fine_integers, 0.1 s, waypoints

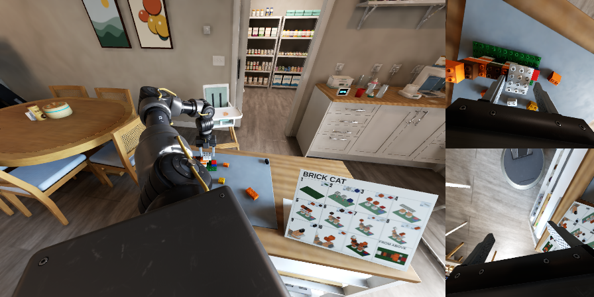R 365 -129 370, 0 0 -100, 0 100 0, 110. L 258 730 107, 0 0 -100, 94 -34 0, 60. Base. Head 67 39. Camera 84 80 689, 30 72 -63, 92 -39 0
36461,-12867,36963,3,-31410,10,11000,25824,72950,10742,25674,18048,-47,5988,0,0,0,11712,6790

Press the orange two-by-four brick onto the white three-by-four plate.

36463,-12875,36913,4,-31412,-5,11000,29063,66309,11891,24457,19681,-20,4388,-7,0,-11,11613,6803
